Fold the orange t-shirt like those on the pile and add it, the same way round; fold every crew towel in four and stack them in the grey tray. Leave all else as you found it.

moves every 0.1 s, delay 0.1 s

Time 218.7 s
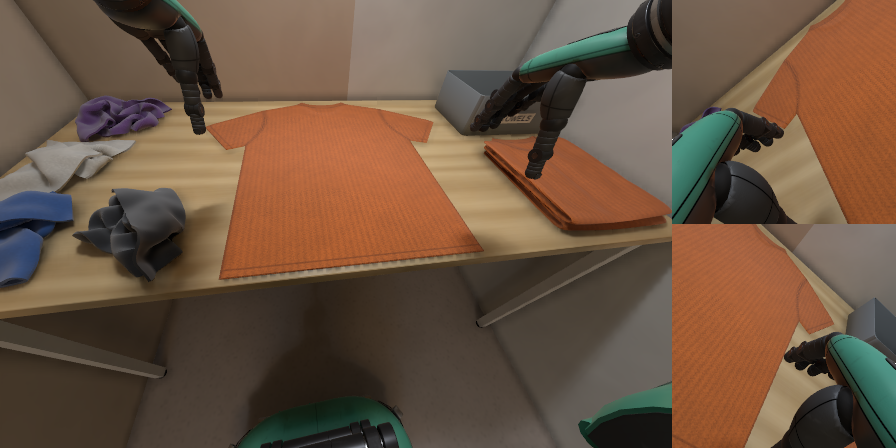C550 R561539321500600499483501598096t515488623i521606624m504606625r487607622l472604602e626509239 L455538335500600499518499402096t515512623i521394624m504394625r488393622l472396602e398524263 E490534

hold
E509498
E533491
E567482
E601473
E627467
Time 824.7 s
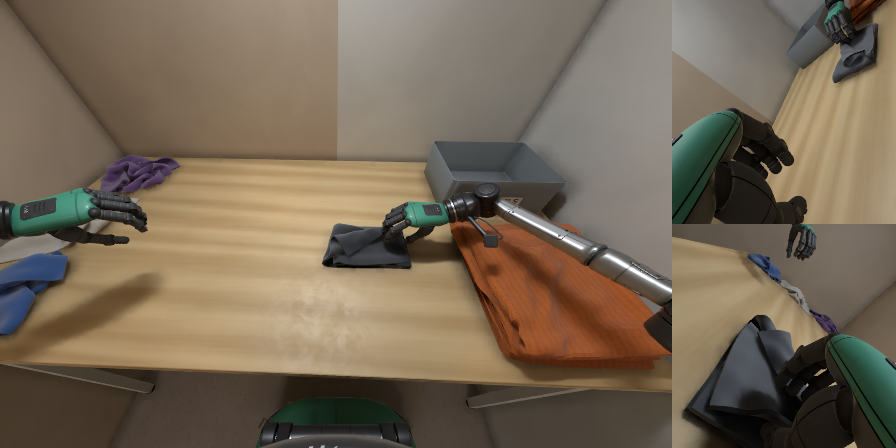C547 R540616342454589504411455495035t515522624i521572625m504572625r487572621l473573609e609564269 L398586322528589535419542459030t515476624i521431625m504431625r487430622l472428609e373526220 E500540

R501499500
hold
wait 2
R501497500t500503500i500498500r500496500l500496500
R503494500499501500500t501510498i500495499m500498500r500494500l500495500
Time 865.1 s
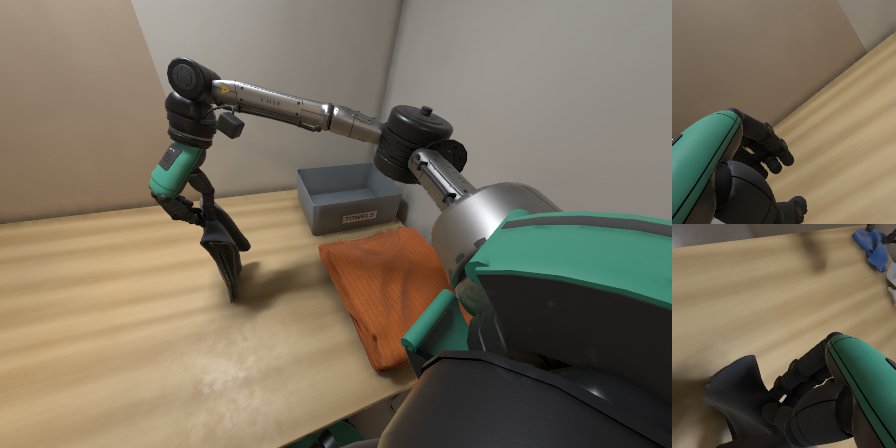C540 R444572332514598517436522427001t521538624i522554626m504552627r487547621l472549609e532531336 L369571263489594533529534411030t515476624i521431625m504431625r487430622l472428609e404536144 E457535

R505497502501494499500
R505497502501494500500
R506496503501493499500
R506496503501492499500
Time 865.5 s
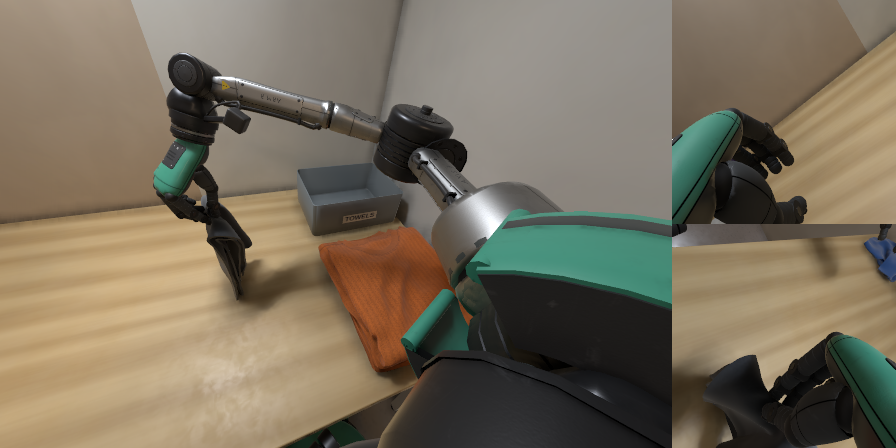C540 R446571333513597519442523422000t521538624i522554626m504552627r487547621l472549609e532531336 L369572263489594533529534411030t515476624i521431625m504431625r487430622l472428609e404536144 E457535

R506496504502491499500
R506496504502491499500
R507495505502490499500
R508495505502489499500
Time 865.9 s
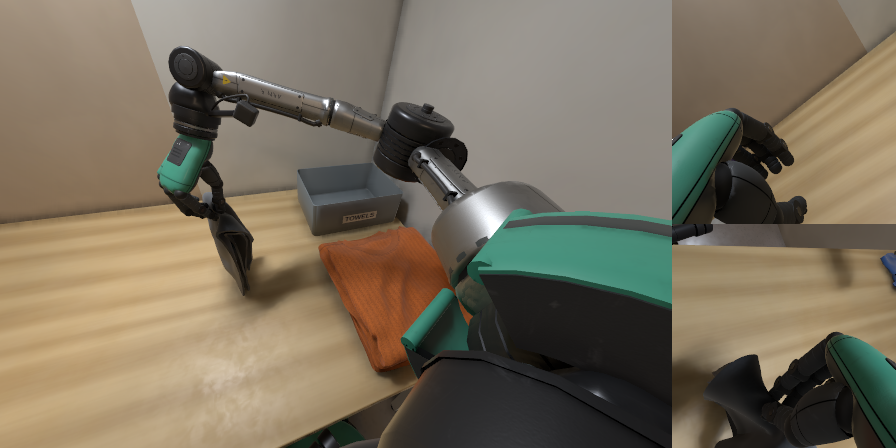C540 R448570335512597523452526416000t521538624i522554626m504552627r487547621l472549609e532530336 L369571263489594533529534411030t515476624i521431625m504431625r487430622l472428609e404536144 E457535

R509495506503488498500i497473486
R508495506503488498500
R508494506503487499500
R509494506503486499500
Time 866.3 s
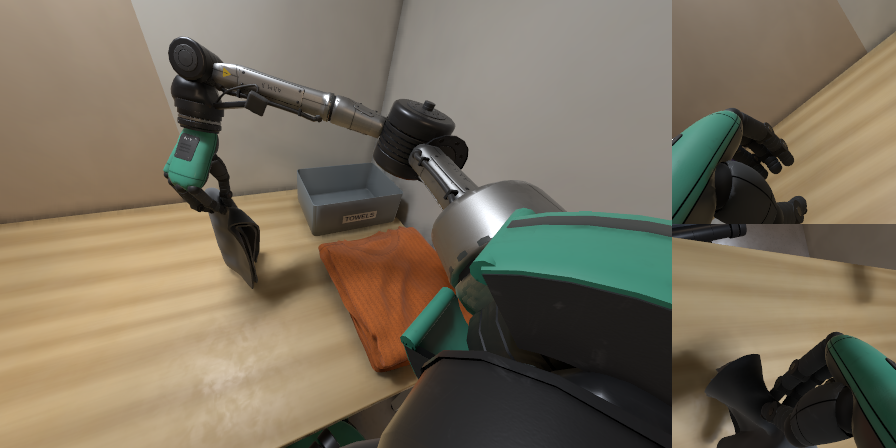C540 R451568338509595528467530411000t521538624i521555626m504551626r487547621l472549609e532529336 L369571263489594533529534411030t515476624i521431625m504431625r487430622l472428609e404536144 E457535

R509493507503485498500
R509493508502486498500
R508493508501485498500
R508493508501485499500
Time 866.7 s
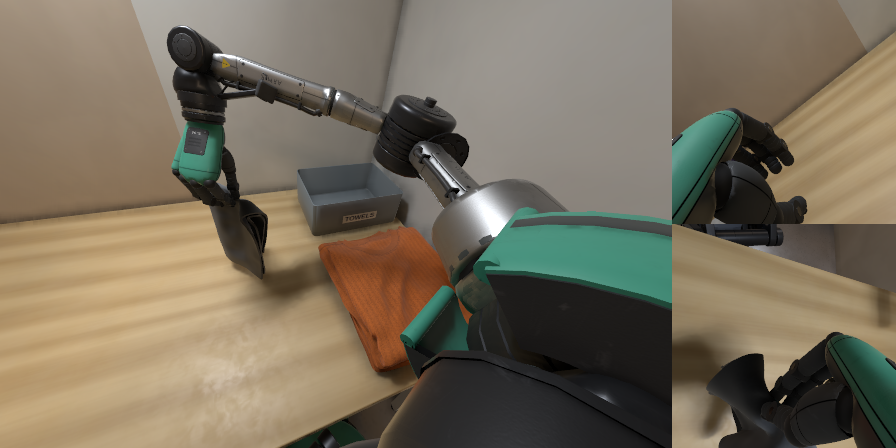C540 R455565341505594533486533407000t522538624i521555626m504551626r487547621l472549609e532528336 L369571263489594533529534411030t515476624i521431625m504431625r487430622l472428609e404536144 E457535

R507493508500485499500
R508493509500485499500i498472486
R507494508500485499500
R507493509500485499500e498492499
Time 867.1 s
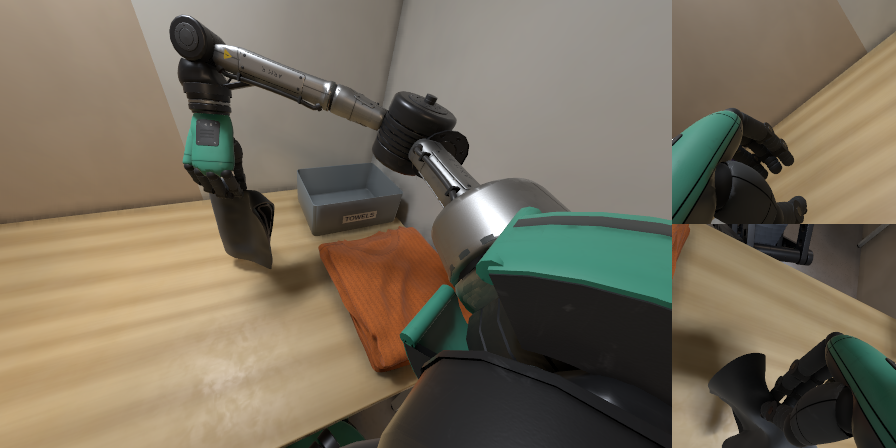C540 R458563344499594534507534406000t523538624i521555626m504550626r487547621l472549609e531527336 L369571263489594533529534411030t515476624i521431625m504431625r487430622l472428609e404536144 E457535

R506493509499485499500e498488498
R506493509499485499500t499542475e500484497
R506493510500485499500e499485497
R506493510500485499500e499486497
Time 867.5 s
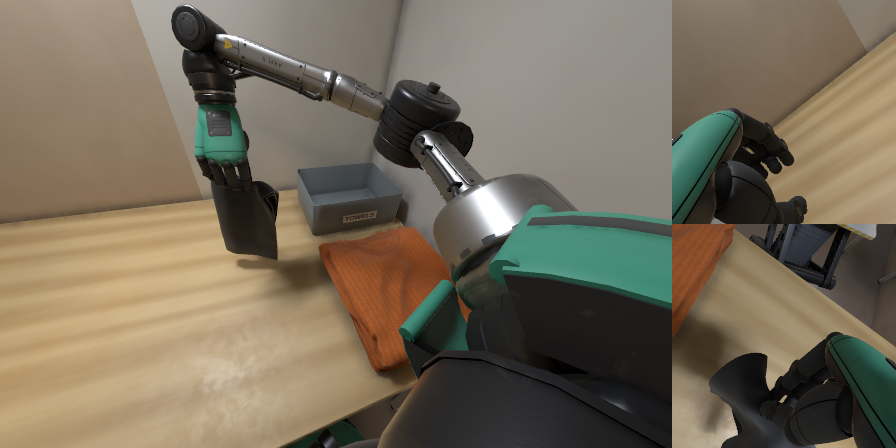C540 R460560348492595532527532409000t523539624i521555627m504550626r487547621l472549609e531523335 L369571263489594533529534411030t515476624i521431625m504431625r487430622l472428609e404536144 E457535

R506492510500485499500e498488498
R506493510500485499500e499487496
R506492511500485499500e499486496
R506492512500485499500e497487496
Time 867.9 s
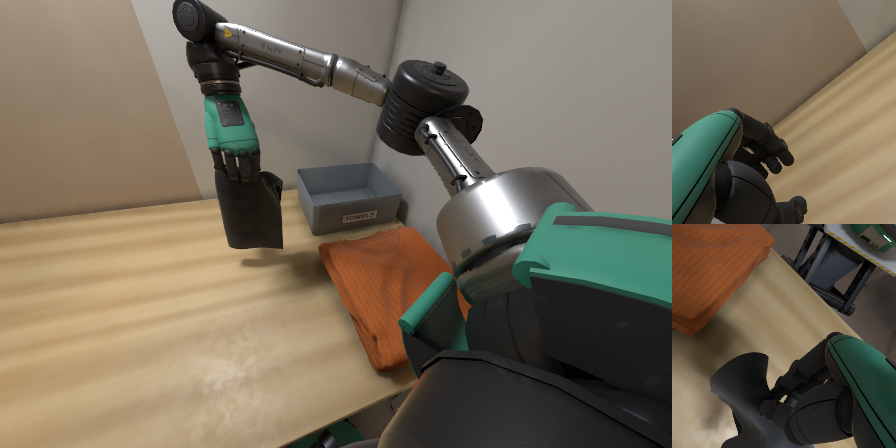C540 R462557352487595529546532417000t524539624i521555627m504549626r487547621l472549609e531517334 L369571263489594533529534411030t515476624i521431625m504431625r487430622l472428609e404536144 E457535

R507491512500485498500e497486495
R507493511500485497500e495487495
R506490512500485497500e496487494
R506491512500485497500e495485493
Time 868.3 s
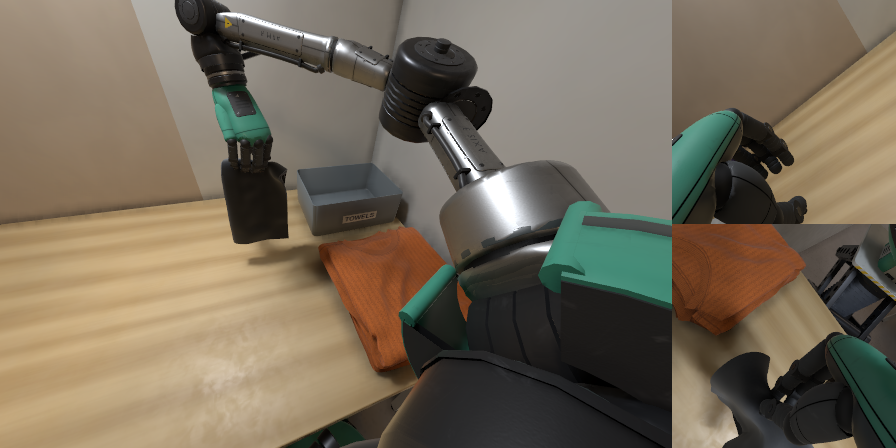C540 R465554357483595525564530429000t524540624i521556627m504549626r487547621l472549609e529512332 L369572263489594533529534411030t515476624i521431625m504431625r487430622l472428609e404536144 E457535

R507490512500485497500e494482492
R506491512500485497500e495482490
R506490513500486497500e493485491
R506489514500486496500e493486490
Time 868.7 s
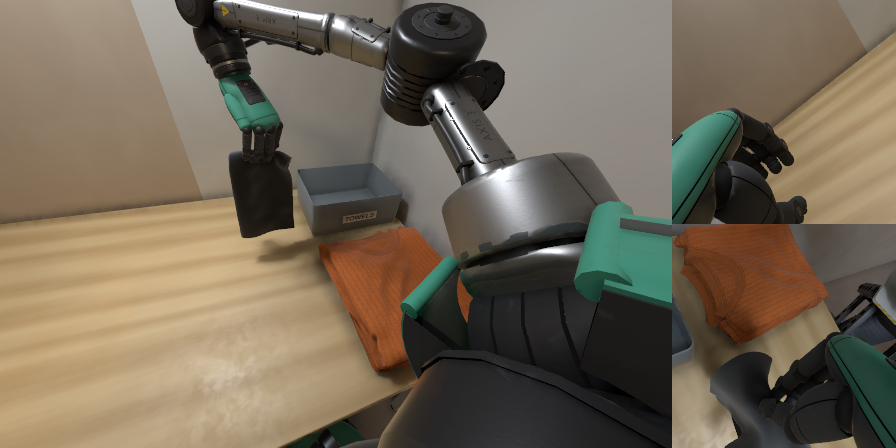C540 R467551362482596521579527444000t525540624i521556627m504549625r487547621l472549609e527505329 L369572263489594532529534411030t515476624i521431625m504431625r487430622l472428609e404536144 E457535

R507490515500485496500e493489492
R507490515500485497500e495490493
R508490515500485497500e496492494
R508491516501485497500e497493495
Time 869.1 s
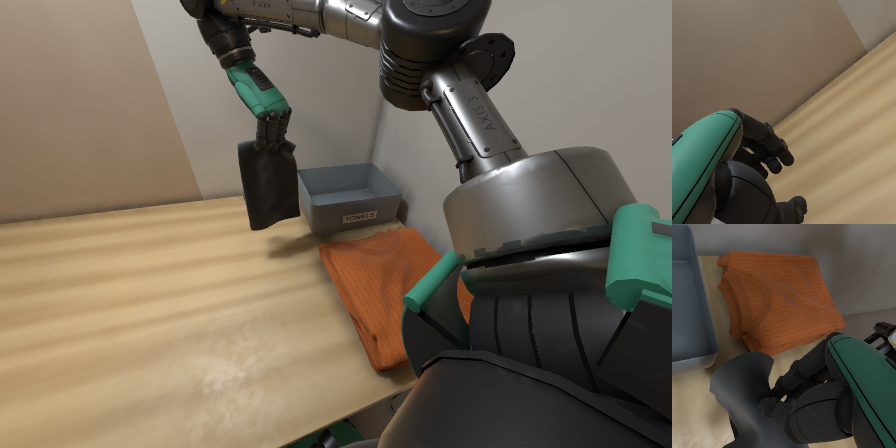C540 R470547368483597517590522462000t526540624i520556627m504548625r487547621l472549609e524501325 L369572263489594532529534411030t515476624i521431625m504431625r487430622l472428609e404536144 E457535

R508492517501485496500e496497497
R509491518500485496500e498498498
R510492519500486496500
R511492521501486497500m501488493
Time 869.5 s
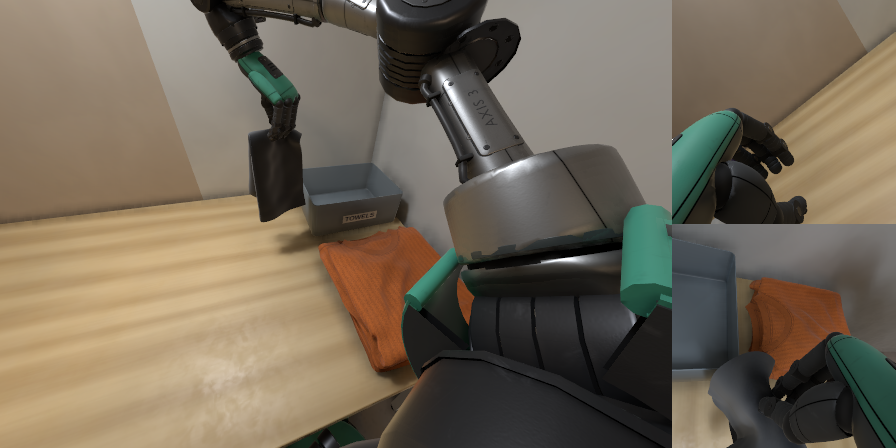C540 R473543375484598513597518482000t526541623i520556627m504548625r487547621l472549609e523499324 L369572263489594533529534411030t515476624i521431625m504431625r487430622l472428609e404536144 E457535

R512492524502485497500
R514491527502485496500
R515492529502485496500
R516493529502486496500
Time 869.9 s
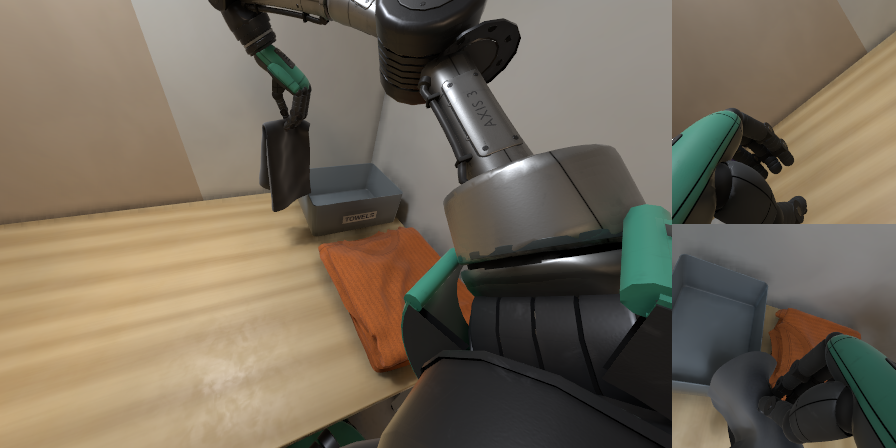C540 R478540385486598511599513503000t527541623i520556627m504548625r487547621l472549609e523499324 L369572263489594533529534411030t515476624i521431625m504431625r487430622l472428609e404537144 E457535

R518495529502486496500t495539476
R519496528502486497500
R522498528502489498500
R525500527502493498500e512509508
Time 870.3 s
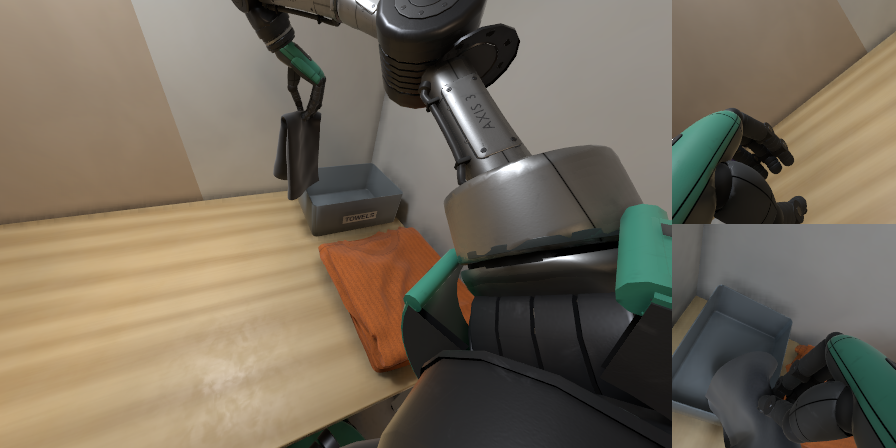C540 R484538395489599511597508521000t528542623i520556627m504547625r487547621l472549609e525500325 L369572263489594533529534411030t515476624i521431625m504431625r487430622l472428609e404537144 E457535

R527503527501496499500e510514510
R527504525501497499500
R522504520501497499500
R516505514501497499500
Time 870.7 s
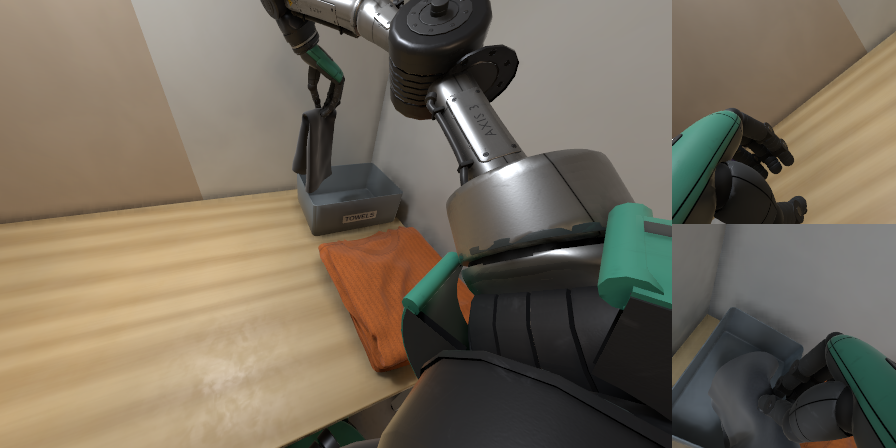C540 R494538406490599511595506530000t528542623i520556627m504547625r487547621l472549609e529504328 L369571263489594533529534411030t515476624i521431625m504431625r487430622l472428609e404536144 E457535

R508507508
R504509504
R501513501e507507504
R501516501
